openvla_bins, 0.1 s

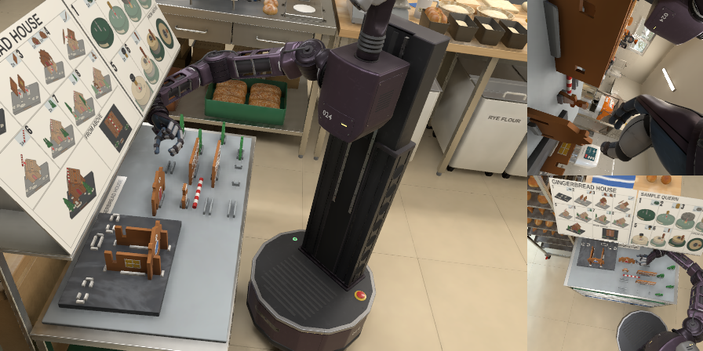R -263 -66 1168, -15 80 -58, 98 3 -22, 28, tips 12 19 105, 20 60 105, 6 59 105, -8 34 56, -18 33 50. Base. Camera 855, 11 -77 -63

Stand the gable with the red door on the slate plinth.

126 134 132 130 116 132 90 128 128 128 128 128 128 128 128 128 128 128 128 128 128 128 128 128 128
